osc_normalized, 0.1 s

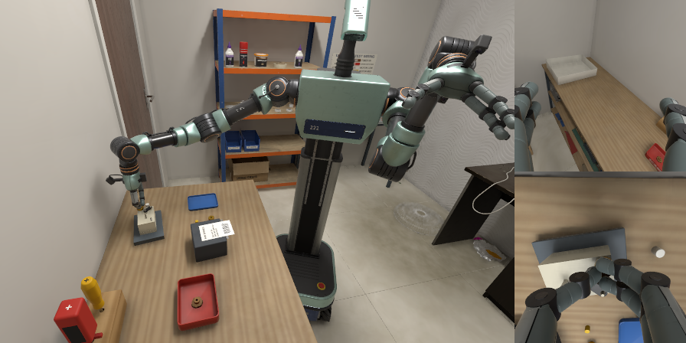R 446 -695 103, 0 0 -100, -89 -46 0, 0, tips 0 -7 144, 12 4 144, -12 6 144. L 636 116 606, 92 -24 -31, -21 -97 12, 126, tips 0 75 145, 12 -74 147, -12 -74 147. Base. Camera 1101 -140 724, -84 -14 -52, -19 98 5

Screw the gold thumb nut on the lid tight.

[-0.005, 0.003, 0.001, 0.004, -0.005, 0.333, 1.00, 0.000, 0.000, 0.000, 0.000, 0.000, 0.000, 0.000, 0.000, 0.006, 0.000, 0.000, 0.000, 0.000, 0.000, 0.000, -1.00, 0.000, 0.000, 0.000, 0.000, 0.000, 0.000, 0.000, 0.000, 0.000, 0.000, 0.000, 0.000]
